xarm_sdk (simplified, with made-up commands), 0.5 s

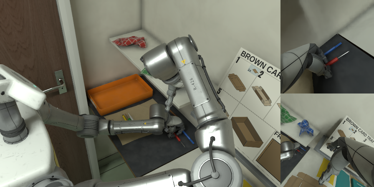R 566 -93 499, 0 0 -100, 100 0 0, 104, tips 9 -10 133, 25 112 135, 7 113 135, -11 113 131. L 751 130 3, 0 0 -100, -100 5 0, 0, tips 18 -40 122, 19 -65 123, 7 -47 74, -11 -44 66. Base. Camera 96 -624 1108, 39 67 -64, 86 -51 -1
right.set_servo_cartesian([566.0, -93.3, 498.5, -179.9, 0.0, 90.0])
right.set_gripper_position(850)
right.move_thumb(8.8, -10.0, 133.1)
right.move_index(24.9, 112.3, 134.9)
right.move_middle(6.5, 112.7, 135.3)
right.move_ring(-11.4, 113.1, 131.3)
left.set_servo_cartesian([750.9, 130.0, 3.0, -180.0, 0.1, -92.8])
left.set_gripper_position(0)
left.move_thumb(17.9, -40.1, 122.2)
left.move_index(19.0, -64.9, 122.9)
left.move_middle(6.8, -47.1, 74.4)
left.move_ring(-10.6, -43.8, 66.1)
base.move(0.0, 0.0, 0.0)

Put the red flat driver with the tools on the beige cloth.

right.set_servo_cartesian([566.3, -93.2, 498.4, -179.9, 0.0, 90.0])
left.set_servo_cartesian([750.2, 130.1, 13.8, -180.1, 0.1, -92.9])
left.move_thumb(17.9, -44.7, 121.0)
left.move_index(19.7, -60.3, 121.4)
left.move_middle(6.8, -47.6, 70.4)
left.move_ring(-10.6, -45.2, 62.2)
base.move(0.0, -0.2, 0.0)
